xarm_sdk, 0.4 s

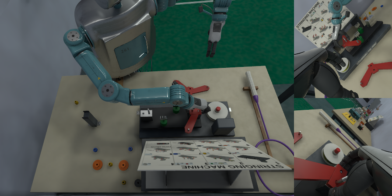R 616 66 144, 0 0 -100, 57 82 0, 57, tips 15 9 124, 24 81 125, 6 81 125. L 428 300 265, 0 0 -100, -73 68 0, 70, tips 15 -4 125, 24 -89 125, 6 -89 126. Base. Camera 816 -279 972, -43 20 -88, 56 82 -9
right.set_servo_cartesian([616.1, 65.7, 144.3, 180.0, -0.2, 144.9])
right.set_gripper_position(503)
right.move_thumb(14.7, 8.8, 124.5)
right.move_index(23.8, 80.6, 125.4)
right.move_middle(6.1, 80.6, 125.2)
left.set_servo_cartesian([427.6, 299.8, 265.0, 179.9, 0.2, -133.0])
left.set_gripper_position(622)
left.move_thumb(15.0, -4.0, 124.5)
left.move_index(23.6, -89.0, 125.5)
left.move_middle(6.5, -89.5, 125.7)
base.move(0.0, 0.0, 0.0)

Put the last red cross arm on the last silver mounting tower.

right.set_servo_cartesian([616.0, 65.7, 144.2, 180.0, -0.2, 144.9])
right.set_gripper_position(563)
right.move_thumb(15.3, 7.1, 124.5)
right.move_index(23.8, 85.6, 125.4)
right.move_middle(6.1, 85.6, 125.2)
left.set_servo_cartesian([427.8, 299.7, 265.1, 179.9, 0.2, -133.0])
left.move_thumb(15.1, -4.0, 124.6)
left.move_index(23.6, -89.2, 125.5)
left.move_middle(6.4, -89.7, 125.7)
base.move(-0.2, 0.0, 0.0)
